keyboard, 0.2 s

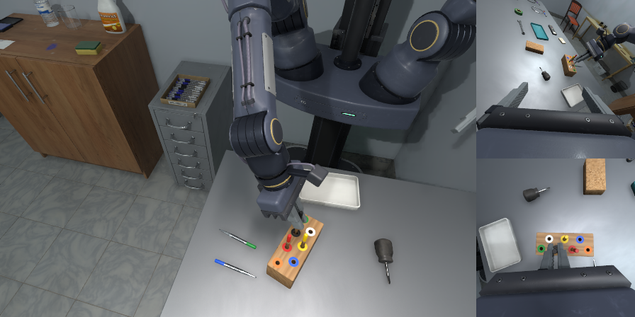R 107 522 281, 40 89 -22, -48 0 -88, 7. L 461 412 368, -74 51 -45, -66 -36 66, 110. Camera 632, -3 75 66, 100 3 0

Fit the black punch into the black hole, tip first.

R> a1 f12 x7
